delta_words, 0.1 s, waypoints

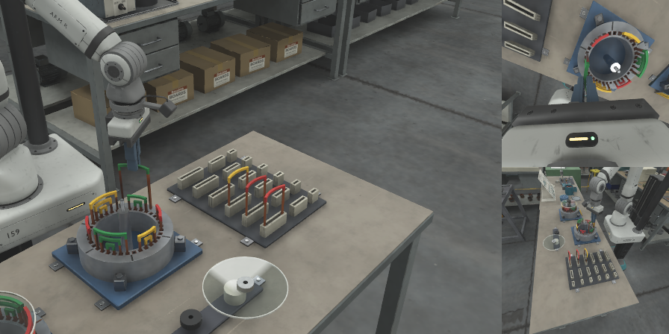R -227 633 1000, 0 100 1, -19 1 -98, 4. Camera 1675, 2 54 84, 100 -3 0

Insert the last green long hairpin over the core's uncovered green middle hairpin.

R down 20 tipaway 0 close 4
